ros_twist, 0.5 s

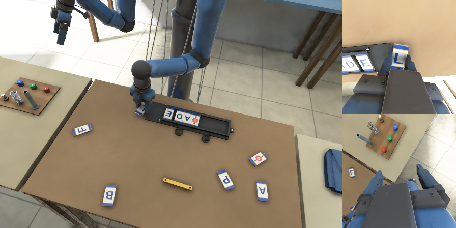R 436 -310 215, 46 -13 -88, -41 -91 -8, 94. L 378 151 41, 0 -1 -100, 15 -99 1, 36. Base. Camera 814 622 843, -49 -35 -80, -64 76 6

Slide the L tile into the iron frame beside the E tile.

right_twist: {linear: {x: 0.000, y: 0.000, z: 0.000}, angular: {x: 0.00, y: 0.00, z: 0.00}}
right_gripper: {position: 0.094}
left_twist: {linear: {x: -0.082, y: 0.087, z: -0.029}, angular: {x: 0.00, y: 0.02, z: 0.51}}
left_gripper: {position: 0.026}
cmd_vel: {linear: {x: 0.000, y: 0.000}, angular: {z: 0.000}}
